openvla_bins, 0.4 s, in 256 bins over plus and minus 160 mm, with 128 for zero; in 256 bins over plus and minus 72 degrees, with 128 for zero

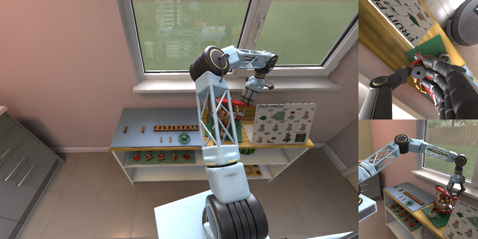R 479 -137 1006, 0 69 72, -69 52 -50, 30, tips 0 -27 176, 30 19 176, 0 27 179, -30 20 177. Camera 918, 0 -69 -72

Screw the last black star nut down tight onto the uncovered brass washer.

128 128 128 128 124 124 54 128 123 130 128 128 128 128 134 130 128 129 128
